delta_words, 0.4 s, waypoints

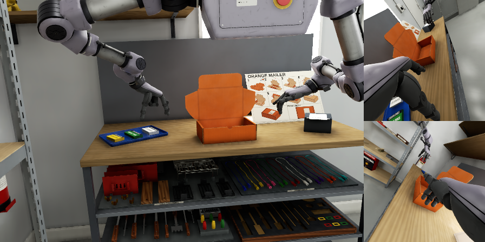R 454 288 1270, -31 95 2, -95 -31 9, 0, tips 56 104 74, 23 78 125, 5 73 129, -13 74 121, -40 102 103. L -121 248 1175, 0 100 0, -81 0 -58, 96, tips 15 12 123, 26 -104 125, 5 -106 125, -11 -40 66, -27 -37 59. Base. Camera 1214, -1 23 97, 100 4 0

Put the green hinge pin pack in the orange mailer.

R right 0t499501500i500500500m500500500r500500500l500501499 L right 0 tipaway 0 close 1t500500500i500498500m500500500r500500500l500500500 B503519384
